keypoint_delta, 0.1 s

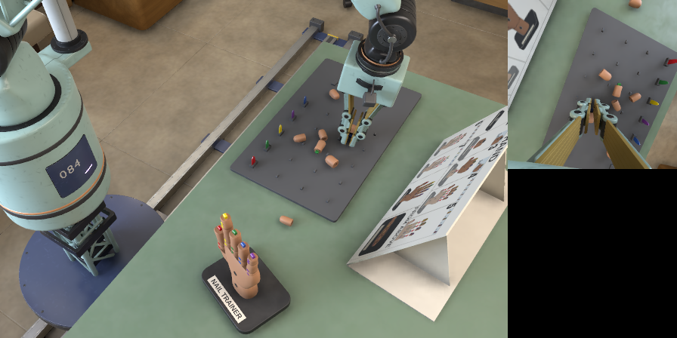R 184 932 849, -12 99 8, -93 -14 35, 7. Base. Camera 968, -4 78 63, 100 5 0

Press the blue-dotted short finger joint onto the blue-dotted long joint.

R500500500493499503506501498 B500500500
